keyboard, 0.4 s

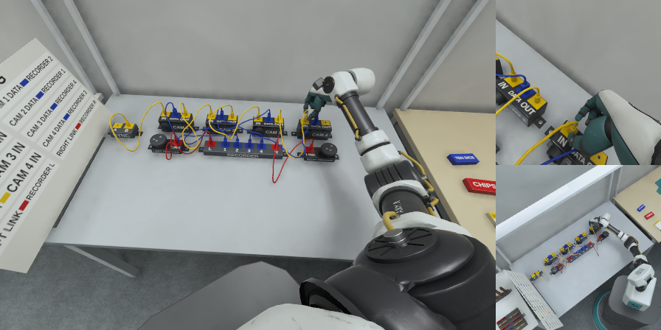R 238 524 640, -20 98 -4, -20 0 98, 13, tips 15 27 124, 15 67 125, 7 44 74, -10 41 64, -21 39 59. Base. Head -29 50. Camera 1402, 2 80 60, 100 -3 0

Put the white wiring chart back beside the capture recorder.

> a2 r67 w4 q1 x1 ring 0 -1 1
